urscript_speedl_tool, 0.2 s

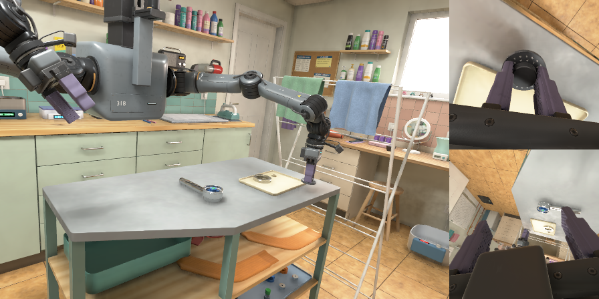R -315 92 625, 62 77 13, -64 40 65, 94. L 366 324 1046, 0 100 0, -46 0 -89, 29. Base. Camera 380, 2 23 97, 99 -10 0

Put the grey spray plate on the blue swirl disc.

speedl(in_tool([0.000, 0.000, 0.000, 0.00, 0.00, 0.00]), a=5) # right
rq_move(0) # right
speedl(in_tool([-0.108, 0.126, -0.122, 0.00, 0.01, 0.38]), a=5) # left
rq_move(255) # left
set_base([0.000, 0.000, 0.00])
